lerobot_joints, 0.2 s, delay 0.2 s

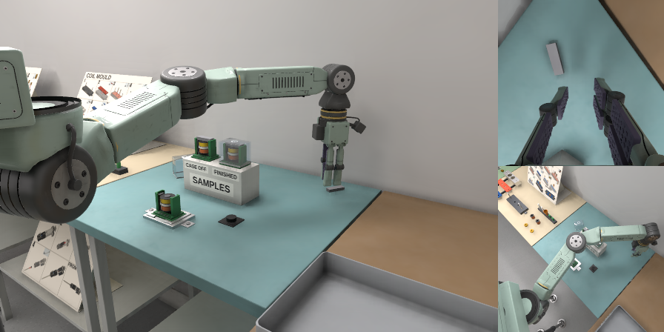R joints -36 103 96 59 75 92 1, 873 70 61, -1 0 -100, -40 -92 1, 36. Torso joints 614. Base. Camera 193 -566 397, 53 78 -32, 83 -56 0
{"j1.pos": -36.1, "j2.pos": 103.0, "j3.pos": 96.3, "j4.pos": 59.4, "j5.pos": 75.1, "j6.pos": 91.9, "j7.pos": 0.6, "grip.pos": 30, "t1.pos": 614.2, "forward.pos": 0.0, "left.pos": 0.0, "turn_left.pos": 0.0}

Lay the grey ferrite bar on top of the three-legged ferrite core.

{"j1.pos": -27.9, "j2.pos": 100.1, "j3.pos": 98.7, "j4.pos": 40.5, "j5.pos": 76.8, "j6.pos": 92.1, "j7.pos": 1.4, "grip.pos": 30, "t1.pos": 614.2, "forward.pos": 0.0, "left.pos": 0.0, "turn_left.pos": 0.0}
